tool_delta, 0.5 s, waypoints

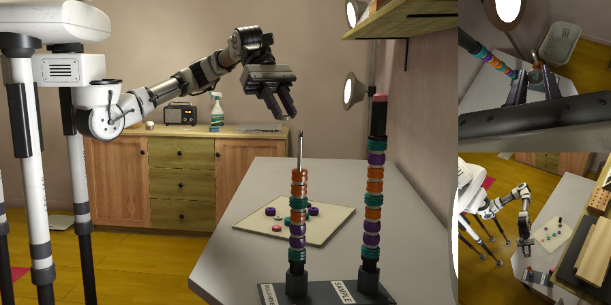R 115 108 909, 31 67 -67, -90 0 -43, 25. Base. Camera 499, 0 21 98, 100 1 0

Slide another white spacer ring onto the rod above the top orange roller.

R532500550499500500475 B500500500
